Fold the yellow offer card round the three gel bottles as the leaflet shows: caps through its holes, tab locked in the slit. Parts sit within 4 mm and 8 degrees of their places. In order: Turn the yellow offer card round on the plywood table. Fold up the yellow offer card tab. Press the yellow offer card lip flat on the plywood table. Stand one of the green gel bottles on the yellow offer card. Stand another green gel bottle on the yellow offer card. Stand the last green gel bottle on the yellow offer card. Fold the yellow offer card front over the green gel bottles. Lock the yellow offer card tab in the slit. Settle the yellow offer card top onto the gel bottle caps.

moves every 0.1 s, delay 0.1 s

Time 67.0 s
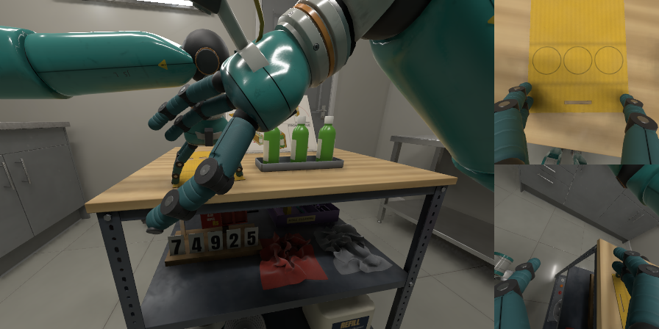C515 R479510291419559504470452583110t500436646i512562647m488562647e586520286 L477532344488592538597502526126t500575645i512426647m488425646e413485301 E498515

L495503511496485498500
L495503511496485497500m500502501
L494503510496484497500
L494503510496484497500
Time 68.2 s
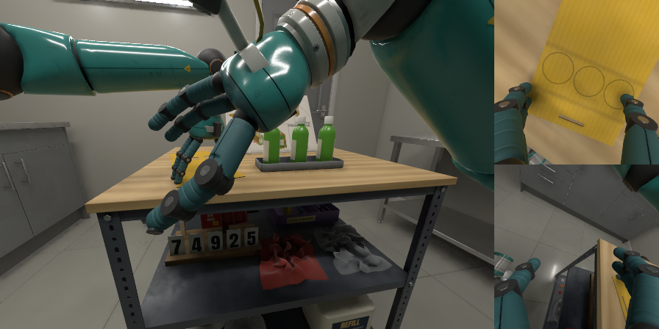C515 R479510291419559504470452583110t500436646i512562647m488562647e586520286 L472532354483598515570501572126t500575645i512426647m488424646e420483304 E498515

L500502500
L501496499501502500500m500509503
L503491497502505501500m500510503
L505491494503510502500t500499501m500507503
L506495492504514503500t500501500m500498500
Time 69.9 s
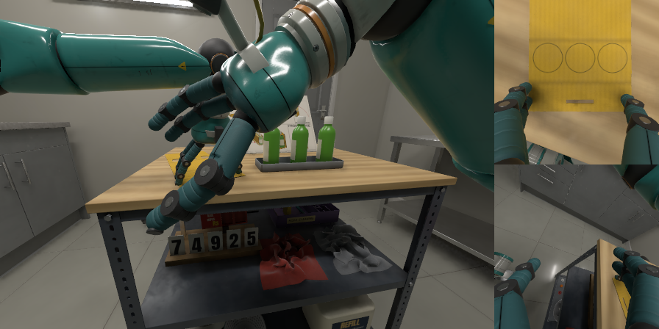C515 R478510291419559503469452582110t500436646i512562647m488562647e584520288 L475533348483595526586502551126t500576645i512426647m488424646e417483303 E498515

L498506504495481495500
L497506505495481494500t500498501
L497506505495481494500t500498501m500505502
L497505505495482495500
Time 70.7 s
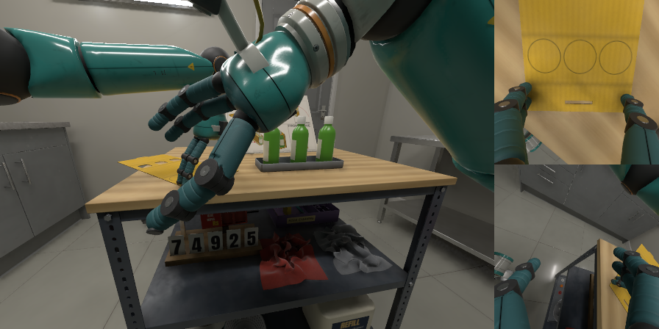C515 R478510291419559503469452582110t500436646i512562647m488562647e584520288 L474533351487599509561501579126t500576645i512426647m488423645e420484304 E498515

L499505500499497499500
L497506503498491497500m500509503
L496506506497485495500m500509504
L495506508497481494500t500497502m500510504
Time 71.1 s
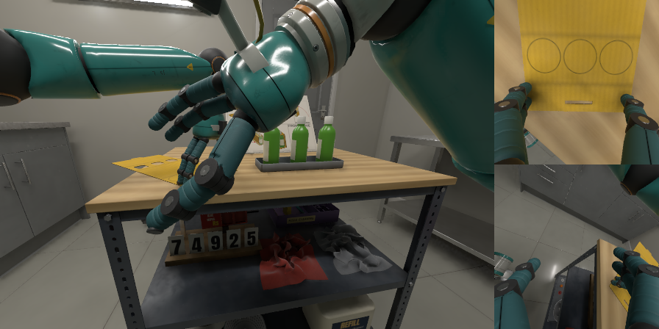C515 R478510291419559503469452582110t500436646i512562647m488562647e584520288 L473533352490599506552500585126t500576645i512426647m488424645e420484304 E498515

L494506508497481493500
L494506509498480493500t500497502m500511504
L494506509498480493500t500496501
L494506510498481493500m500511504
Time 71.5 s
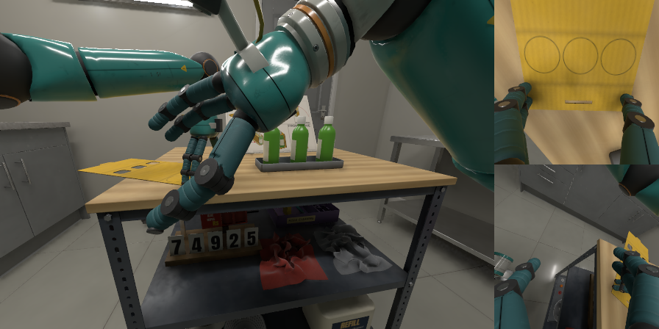C515 R478510291419559503469452582110t500436646i512562647m488562647e584520288 L472533355499600501527500596126t500575646i512425646m488425646e419486303 E498515

L493507510498481493500
L493506510499480493500i500502501
L493506510499480494500i500503501
L493506511499480494500
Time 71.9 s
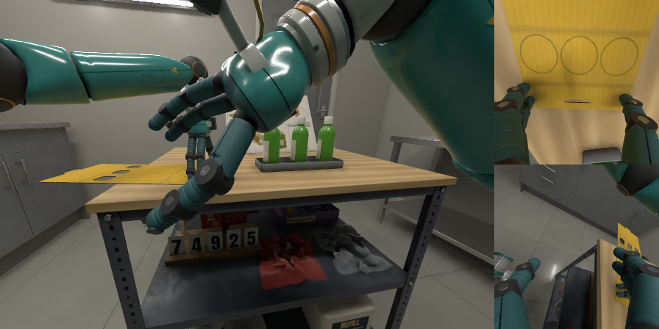C515 R478510291419559503469452582110t500436646i512562647m488562647e584520288 L469533359509600500501500600126t500574646i512424646m488429648e417487303 E498515

L492507511500480494500m500506502
L492507511500480494500t500498501i500504502m500504501
L492507511500480495500t500499501m500503501
L492507511500480495500i500505502m500502500
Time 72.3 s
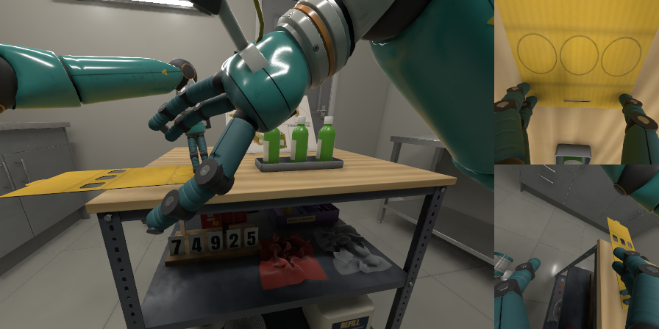C515 R478510291419559503469452582110t500436646i512562647m488562647e584520288 L467532364517598505474500597126t500574646i512424646m488432649e415488301 E498515

L492507511500479495500m500500499
L492507510501479496500i500506503m500496499
L491507510501479496500t500499500m500494498
L492507511501479496500i500507503
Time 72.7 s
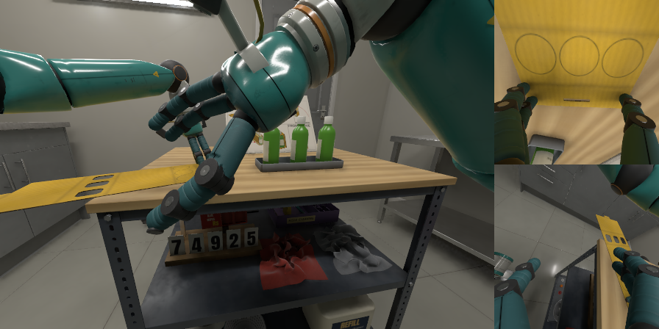C515 R478510291419559503469452582110t500436646i512562647m488562647e584520288 L465533368522597513448501585126t500574646i512422645m488429648e411490300 E498515

L494506511501480496500t500500499i500509503m500497499
L494506510501480497500
L493506509501479498500i500509503e499509497
L494506509501479498500t500500501i500509503
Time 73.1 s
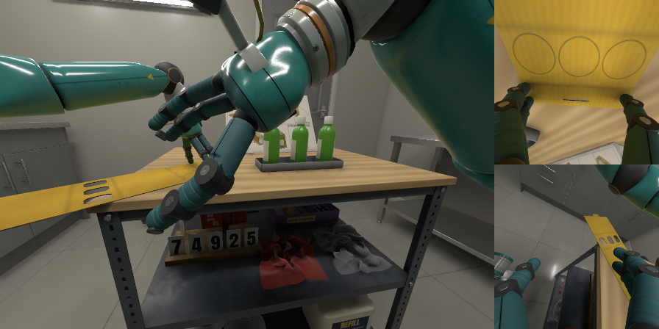C515 R478510291419559503469452582110t500436646i512562647m488562647e584520288 L463532373521595521426502567126t500575645i512424646m488426647e410492299 E498515

L495506509502479498500t500500501
L495506509502479499500i500509503
L494506508501479500500
L496507507500480500500
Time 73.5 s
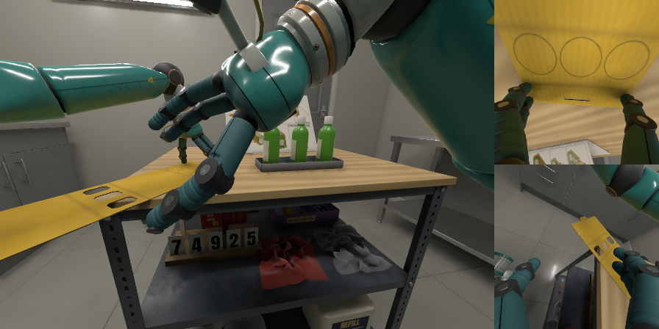C515 R478510291419559503469452582110t500436646i512562647m488562647e584520288 L461532376516594529410502543126t500576645i512426646m488426647e411493299 E498515

L496507507500479500500
L496507506500479500500t500498501
L497507505500479500500t500497501
L498507504499479500500i500507503
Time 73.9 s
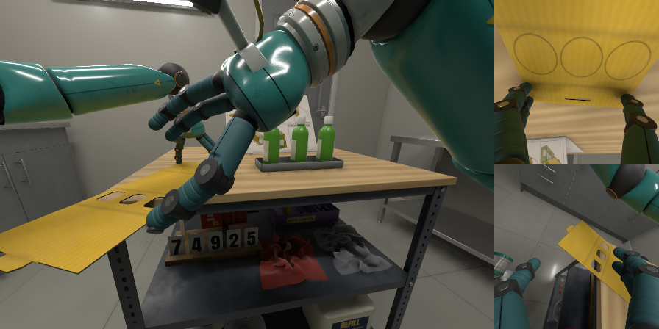C515 R478510291419559503469452582110t500436646i512562647m488562647e584520288 L460532379508594534401502516126t500577645i512427646m488426647e413493299 E498515

L498507504499479500500
L498507503498479501500t500496501
L499507501498480501500
L499507500499487500500
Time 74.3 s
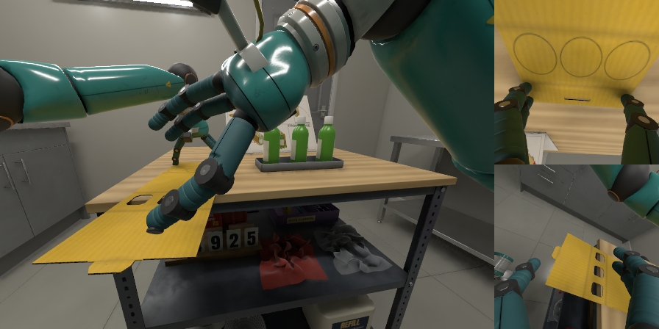C515 R478510291419559503469452582110t500436646i512562647m488562647e584520288 L460532380498594534401502489126t500576645i512426647m488426647e418493301 E498515

L499507500499494500500
Lt500496502
hold
R499502501 L499506500i500508501m500504500
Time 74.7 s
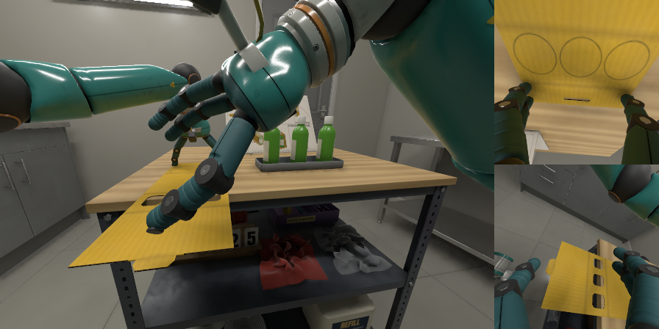C515 R478510291419559503469452582110t500436646i512562647m488562647e584520288 L459532380497594533401503485126t500576645i512426647m488426647e419492301 E498515

R497509502500501500500 L499501500t500498501i500513500m500512500
R495515503 L499495499i500501501m500512500
R494516502 L498484496t500498501m500511500
R495513502500501500500 L498475491i500496500m500511499
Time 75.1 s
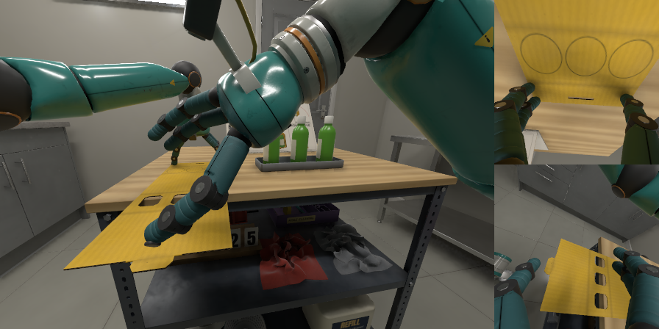C515 R477515291419559505470452583110t500436646i512562647m488562647e586523284 L461529379497594533401502485124t500575646i512428647m488439647e420491301 E498515

R497508501 L496470481i500499500m500511500
R499503500 L493470472m500511500
L492477466m500512500
L492486466499503501500m500512500
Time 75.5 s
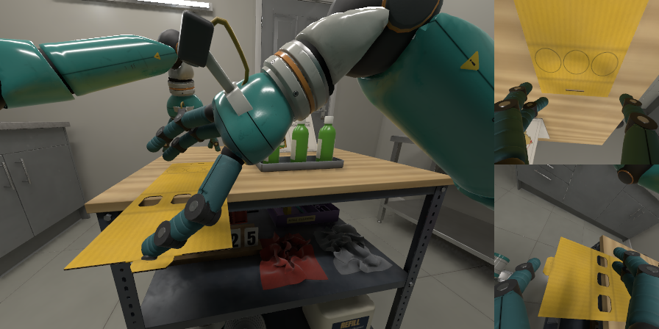C515 R477517292419559506471452583110t500436646i512562647m488562647e586524283 L459517368497594533401502485118t500575646i512426647m488452647e412489299 E498515

L495494478499520507500m500512500
L498498492498539514500m500512500
L500500499497549517500t500493502i500505502m500503500
L501500501497550517500t500479505i500516504m500510498
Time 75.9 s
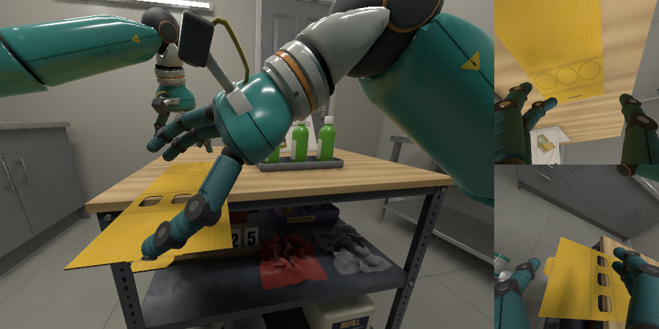C515 R477517292419559506471452583110t500436646i512562647m488562647e586524283 L458516363497594533406486531110t500573646i512427647m488465647e406486298 E498515

L500500500498551518500t500494499i500506499m500504500
L500500500498551518500t500493497i500507498
L500500500498551517500t500495496i500504497
L500500500498550517500t500489499i500508499
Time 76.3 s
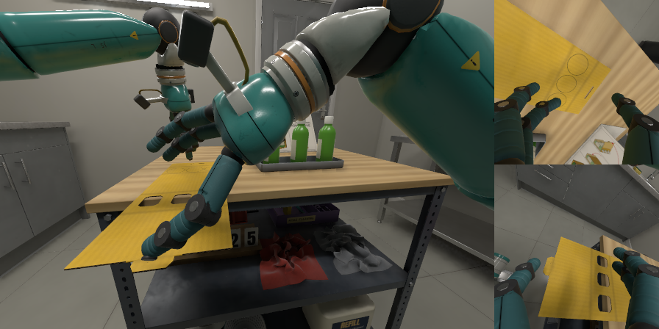C515 R477517292419559506471452583110t500436646i512562647m488562647e586524283 L458516362497595532459469586089t500560646i512439647m488469647e404481298 E498515

L500500500498550517500t500487500i500511500
L500500500498550517500t500486500i500512500
L500500501498550517500t500488500i500511500
L500500500499551518500t500491500i500511500
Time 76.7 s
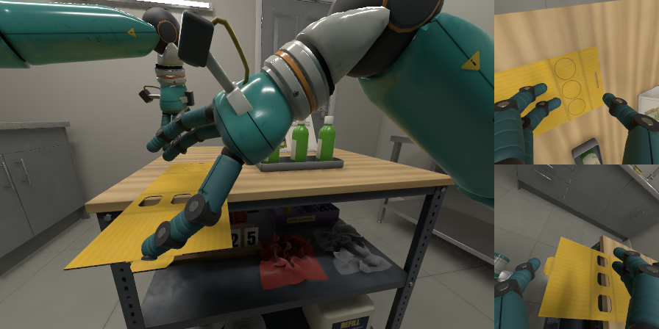C515 R477517292419559506471452583110t500436646i512562647m488562647e586524283 L458516363497595532535471589067t500544646i512452647m488469647e403476298 E498515

L501500500499551518500t500492500i500512500
L500500500498550517500t500490500i500512500
L500499500498550517500t500495500i500511500
L500500500498550517500t500495500i500505500
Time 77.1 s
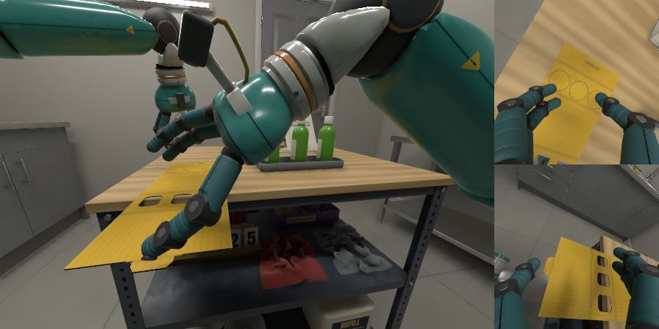C515 R477517292419559506471452583110t500436646i512562647m488562647e586524283 L458516363497594533591489540050t500534646i512465647m488469647e402472297 E498515

L500500500498550518500t500495499i500503499m500504499
L500500500498550518500t500485496i500510498m500511498
L500500500498551517500t500499500i500501500m500499500
L499499499498547515500t500504501m500496501
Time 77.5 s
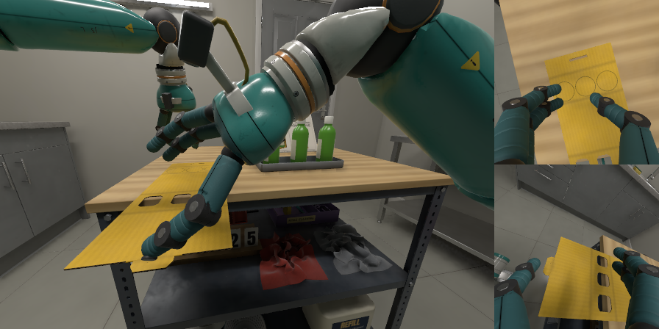C515 R477517292419559506471452583110t500436646i512562647m488562647e586524283 L458516363497594533593515467034t500525644i512472646m488475646e401469297 E498515

L497499489498531506500m500494501
L494500478496515496500
L490500468494508489500t500501500
L489499462492508486500
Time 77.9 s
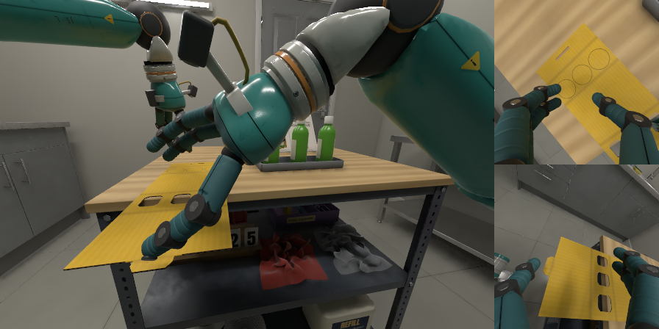C515 R477517292419559506471452583110t500436646i512562647m488562647e585524283 L455516354508596528578511439046t500532646i512469647m488469647e392469292 E498515

L489499459491508484500
L489500459491507484500
L489502461491506484500
L490504463491504483500
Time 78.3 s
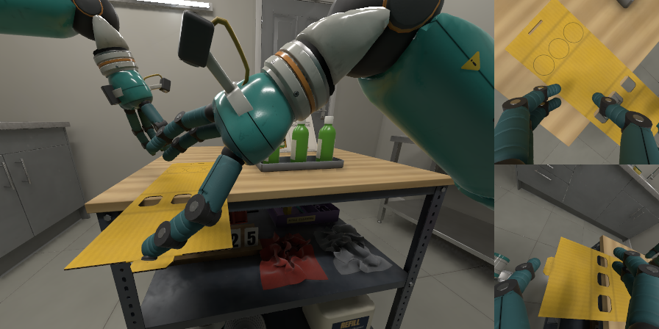C515 R477517292419559506471452583110t500436646i512562647m488562647e586524283 L451516336532594513571486431046t500532645i512469647m488469647e378470278 E498515

L491505466491501483500
L492506469490499483500
L493508472490497483500
L493509474490496483500
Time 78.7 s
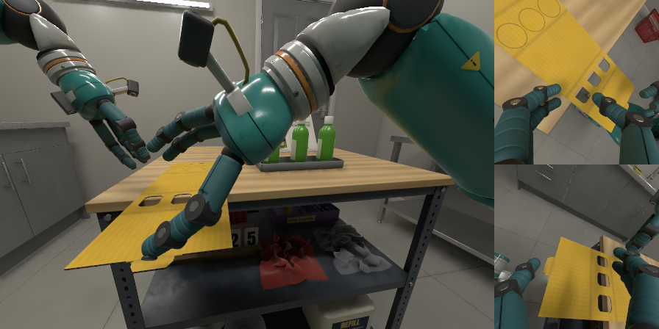C515 R477517292419559506471452583110t500436646i512562647m488562647e586524283 L448518322554584501565459436046t500532645i512469647m488469647e368471264 E498515

L494510476491495484500
L494511477490494485500
L495511479490493485500e491494477
L495511480491493485500
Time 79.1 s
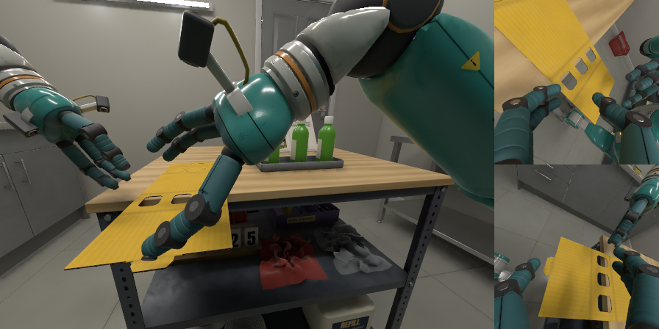C515 R477517292419559506471452583110t500436646i512562647m488562647e586524283 L446522312572569496558437449046t500532645i512469647m488469647e363469253 E498515

L496512481491492485500
L496512481490492485500
L497512482490492486500
L497512483491491486500
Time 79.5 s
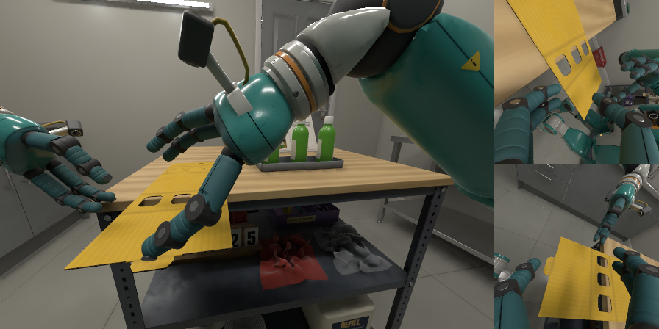C515 R477517292419559506471452583110t500436646i512562647m488562647e586524283 L445526304586552497548419466046t500532645i512469647m488469647e361469245 E498515

L497512483491491486500
L497512482490492486500
L497513482490492486500
L498513483491491486500
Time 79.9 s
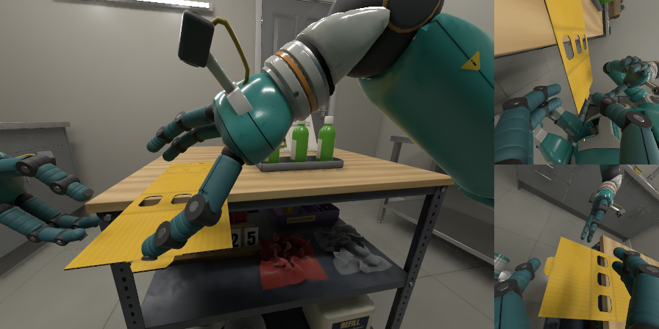C515 R477517292419559506471452583110t500436646i512562647m488562647e586524283 L444531297594533503533407484046t500532645i512469647m488469647e359472239 E498515

L498512483491491487500
L497511484491492488500
L498508488493494490500
L499506491495496493500
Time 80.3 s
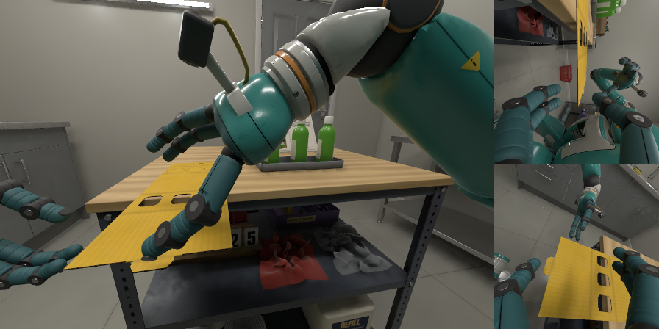C515 R477517292419559506471452583110t500436646i512562647m488562647e586524283 L443535291598517512517401499046t500532645i512469647m488469647e358477234 E498515

hold
L500501499499499499500
L500500500
hold
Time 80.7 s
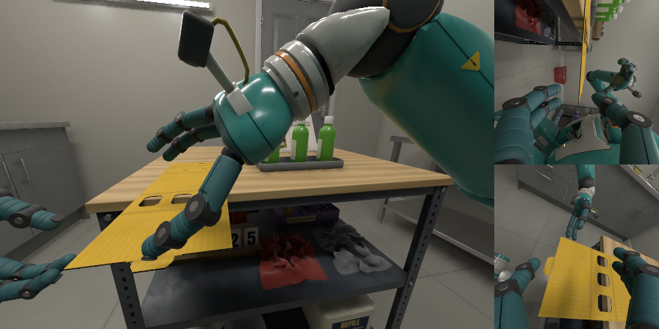C515 R477517292419559506471452583110t500436646i512562647m488562647e586524283 L443536290598514514514401502046t500532645i512469647m488469647e358478232 E498515

R500501500 L502500500t500496500i500504500m500504500
R500506500 L512500499500499500500t500495500i500505500m500505500
R500513500500499500500 L524500499500497500500t500495500i500505500m500505500e501507502
R500517500 L533500502t500495500i500505500m500505500e502514505
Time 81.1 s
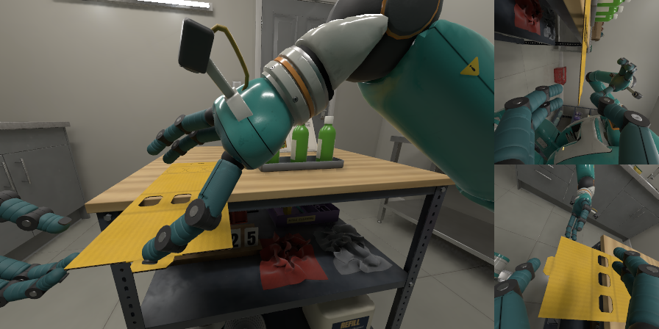C515 R477520292419559505471452583110t500436646i512562647m488562647e586525281 L448536289598514516514401503038t500528645i512473647m488473647e358479233 E498515

R500516500500499500500 L537500506t500495500i500505500m500505500e504521509
R499515500500499500500 L539500507t500495500i500505500m500505500e505523512
R500513500500499500500 L537500506t500495500i500505500m500505500e507522515
R500508500 L530500505t500495500i500505500m500505500e506518513
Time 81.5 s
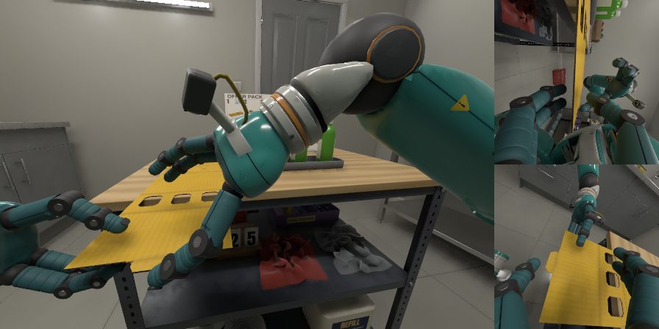C515 R476526291419559504469452582110t500436646i512562647m488562647e588528278 L464536292598514516514401503026t500522645i512479647m488479647e361489238 E498515

L521500504t500495500i500505500m500505500e505512510
L511500502t500495500i500505500m500505500e503506506
Lt500495500i500505500m500505500e501502501
Lt500495500i500505500m500505500
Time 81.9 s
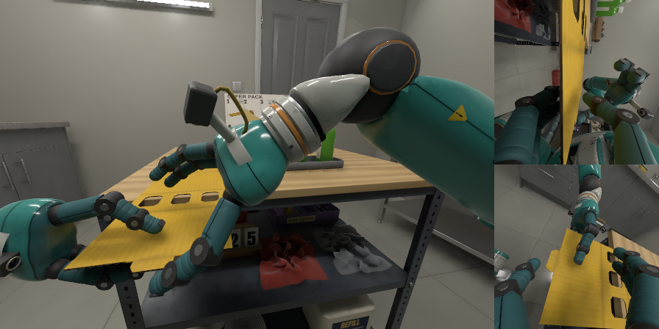C515 R476527292419559504469452582110t500436646i512562647m488562647e588528277 L470536293598514516514401503015t500516645i512484647m488484647e362493240 E498515

Lt500495500i500505500m500505500
Lt500495500i500505500m500505500
Lt500495500i500505500m500505500
Lt500495500i500505500m500505500
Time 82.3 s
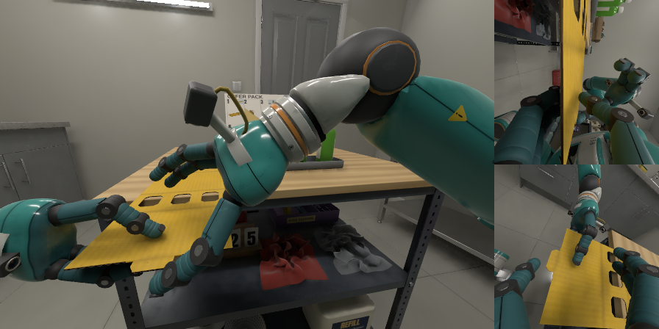C515 R476527292419559504469452582110t500436646i512562647m488562647e588528277 L470536293598514516514401503003t500510646i512490647m488490647e362493240 E498515

Lt500495500i500505500m500505500
Lt500497499i500503499m500503499
Lt500489494i500508496m500508496
Lt500482489i500514492m500514492
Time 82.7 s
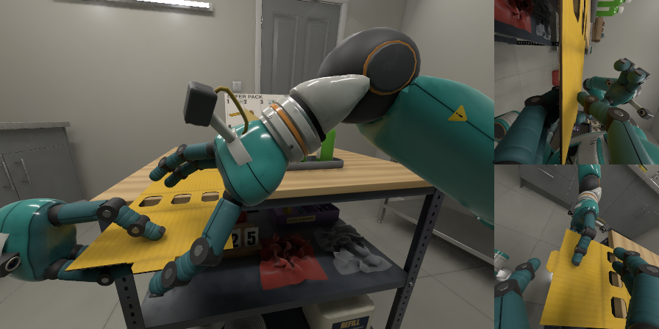C515 R476527292419559504469452582110t500436646i512562647m488562647e588528277 L470536293598514516514401503000t500508646i512493647m488492647e362493240 E498515

Lt500480488i500515492m500515492
Li500515492m500516492
Li500515493
R500501500 Lt500481490
R499507500
R499513500
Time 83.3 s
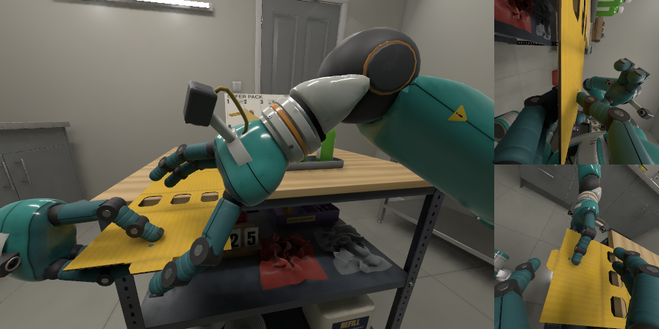C515 R476527292419559504469452582110t500436646i512562647m488562647e588528277 L470536293598514516514401503000t500506645i512493646m488493646e362493240 E498515

R499515502
R499514504
R498508509
R497502511
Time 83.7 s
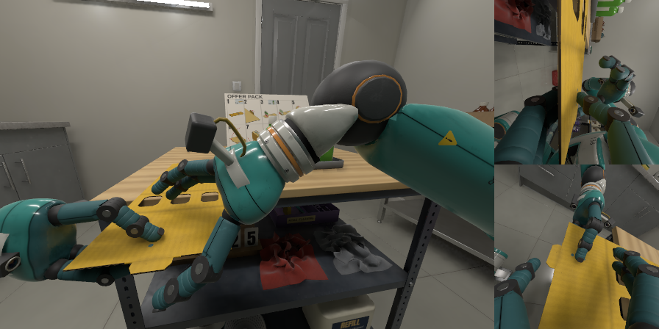C515 R476533293419559504469452582110t500436646i512562647m488562647e589529275 L470536293598514516514401503000t500506645i512493646m488493646e362493240 E498515

R496496508
R496491503
R497488500
R497488499e493499506
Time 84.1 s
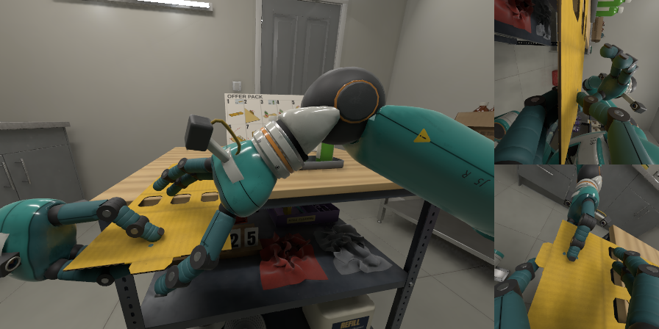C515 R474531296419559504469452582110t500436646i512562647m488562647e587528278 L470536293598514516514401503000t500506645i512493646m488493646e362493240 E498515

R496488500e492499506
R496488501t500501500
R496489503t500502500
R495491505t500503500
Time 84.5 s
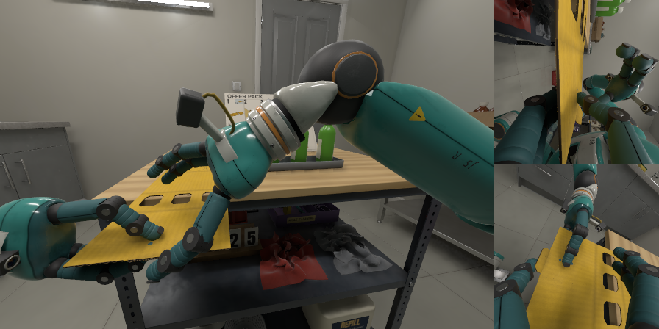C515 R473526296419559504469452582111t500434645i512562647m488562647e584527281 L469535293598514516514401503000t500507645i512493646m488493646e362492240 E498515

R495494508
R496496509t500504501
R497499509
R497500508
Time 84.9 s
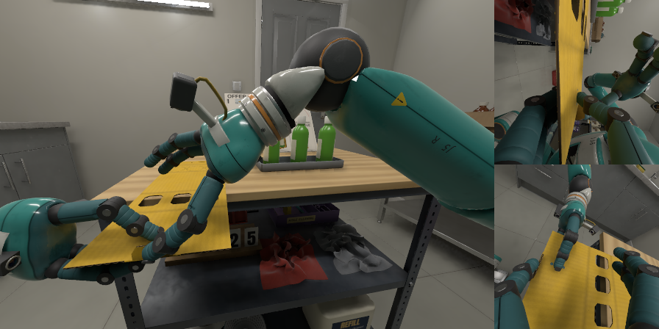C515 R471524299419559504469452582111t500434645i512562647m488562647e582525283 L469536293598514516514401503000t500506645i512493646m488493646e362492240 E498515

R498502507t500504501
R499503506
R500505505
R500505503
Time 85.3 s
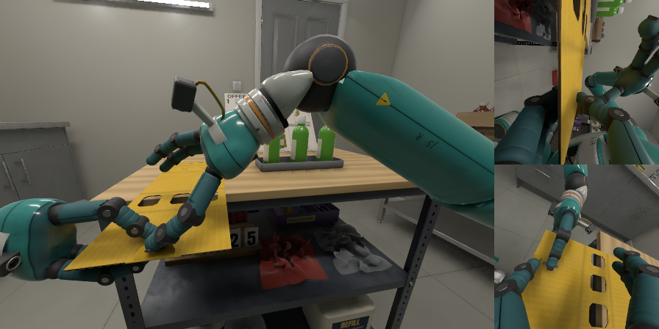C515 R470524302419559504469453583110t500436645i512562647m488562647e582525284 L469536293598514516514401503000t500506645i512493646m488493646e362493240 E498515

R500504501
R500501500
R500494500
R502486502
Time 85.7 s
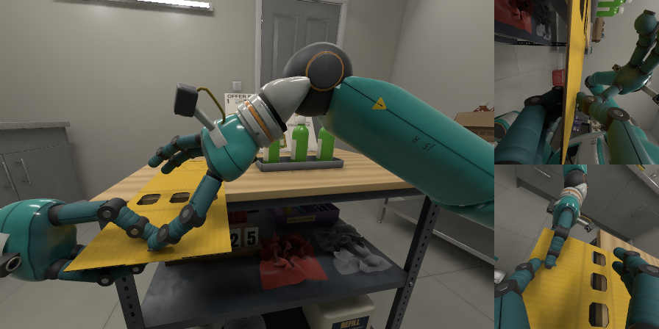C515 R470525302419559504469453583108t500437646i512562647m488562647e581524284 L470536293598514516514401502000t500506645i512493646m488492646e362493240 E498515

R509483508
R515485513t500499500
R515488514t500498500
R511492511
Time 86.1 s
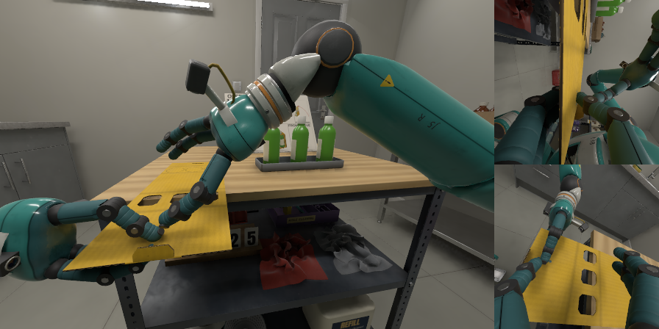C515 R475518306419559504470452582108t500438646i512562647m488562647e585520287 L470536293598514516514401503000t500506645i512493646m488492646e362492240 E498515

R506496506
hold
hold
hold
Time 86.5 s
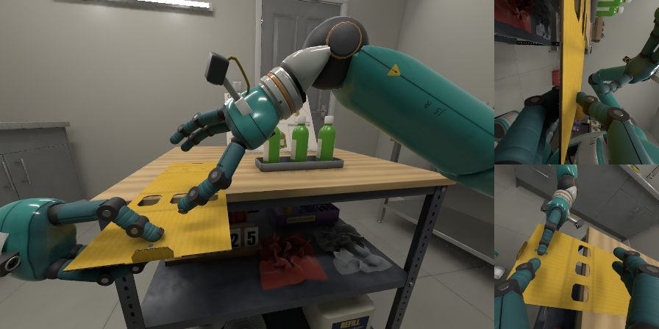C515 R477517308419559504470452582109t500436646i512562647m488562647e586519287 L470536293598514516514401503000t500506645i512493646m488492646e362492240 E498515

hold
R500497505498502499500t500504500i500497500m500497500 L499500493500501500500
R500493510495504498500t500512500i500489500m500489500 L497500485500503500500
R500490515493505497500 L496500479500504500500
